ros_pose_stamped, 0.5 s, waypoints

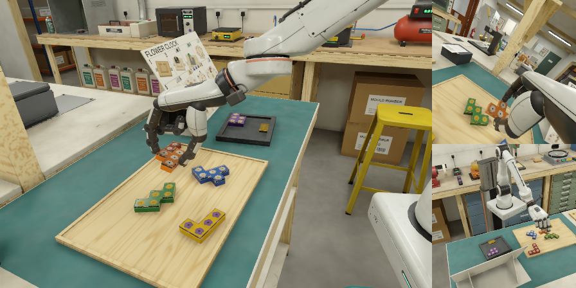R 652 -64 102, 30 4 -95, 94 -19 28, 29, tips 21 32 176, 22 100 178, 9 64 89, -14 60 80, -31 59 73. Camera 468 472 424, 13 -87 -48, -99 -13 -3
pose: {position: {x: 0.6516, y: -0.0636, z: 0.1021}, orientation: {x: 0.762, y: 0.629, z: 0.127, w: 0.082}}
gripper: {position: 0.0292}
thumb: {thumb_x: 0.0212, thumb_y: 0.0319, thumb_z: 0.1762}
index: {index_x: 0.0216, index_y: 0.1005, index_z: 0.1778}
middle: {middle_x: 0.0090, middle_y: 0.0644, middle_z: 0.0893}
ring: {ring_x: -0.0141, ring_y: 0.0601, ring_z: 0.0799}
little: {little_x: -0.0308, little_y: 0.0590, little_z: 0.0725}

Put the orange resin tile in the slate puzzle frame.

pose: {position: {x: 0.5755, y: -0.2349, z: 0.1061}, orientation: {x: 0.606, y: 0.769, z: 0.186, w: 0.082}}
gripper: {position: 0.0140}
thumb: {thumb_x: 0.0225, thumb_y: 0.0513, thumb_z: 0.1722}
index: {index_x: 0.0238, index_y: 0.0823, index_z: 0.1738}
middle: {middle_x: 0.0090, middle_y: 0.0638, middle_z: 0.0896}
ring: {ring_x: -0.0143, ring_y: 0.0604, ring_z: 0.0795}
little: {little_x: -0.0302, little_y: 0.0588, little_z: 0.0730}
